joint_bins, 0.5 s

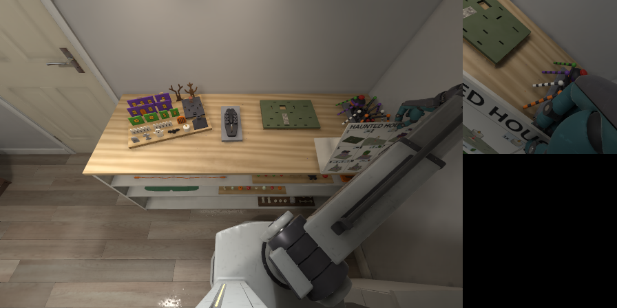R joints 54 105 174 21 -90 -52, 492 -492 283, -20 0 -98, 98 2 -20, 0, tips 15 41 121, 24 53 121, 7 54 123, -8 29 64, -17 31 57. Torso joints 613. Base. Head 0 57. Camera 23 169 800, 54 0 -84, 0 -100 0

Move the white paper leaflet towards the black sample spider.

114 124 156 107 120 140 0 129 128 129 128 128 128 128 127 127 128 128 128 128 128 128 128 128 128 128 128 128
